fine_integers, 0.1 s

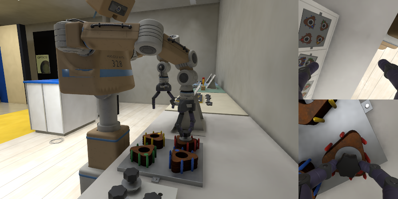R 434 -98 88, 0 0 -100, 55 83 0, 32, tips 0 -24 146, 0 24 146. L 277 185 136, 0 0 -100, -92 -40 0, 102, tips 0 60 146, 0 -59 147. Base. Camera 484 -810 352, -28 94 -17, 96 29 0
43435,-9758,8847,-9081,-30043,-16,3155,0,-2412,14558,0,2403,14625,27706,18503,13555,26241,-17218,17,10203,0,5951,14612,0,-5912,14671,0,0,0

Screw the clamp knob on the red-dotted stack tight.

43509,-9674,8902,-9254,-29977,-8,1736,0,-1812,14458,0,1503,14425,27704,18511,13567,26243,-17219,18,10206,0,5996,14615,0,-5995,14656,0,2,-1
